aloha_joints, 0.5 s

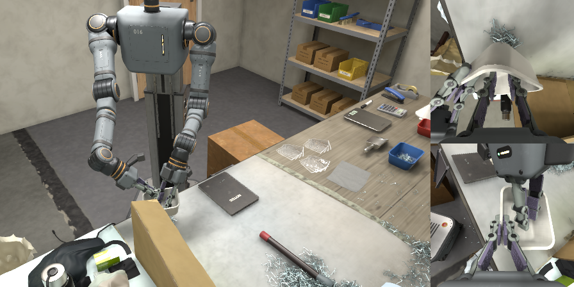R joints 46 -15 30 40 -76 72, 583 109 98, -8 75 -66, 95 25 18, 2. L joints 19 -2 81 16 -70 -31, 635 143 94, 50 -28 -82, 50 87 0, 24. Torso joints 753. Camera 1468 377 930, -83 -6 -56, -9 100 3
[0.333, -0.026, 1.420, 0.278, -1.217, -0.548, 0.23, 0.805, -0.264, 0.528, 0.693, -1.328, 1.250, 0.02, 0.753]

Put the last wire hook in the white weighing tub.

[0.301, 0.036, 1.674, 0.323, -1.449, -0.495, 0.20, 0.805, -0.264, 0.528, 0.693, -1.328, 1.249, 0.00, 0.753]
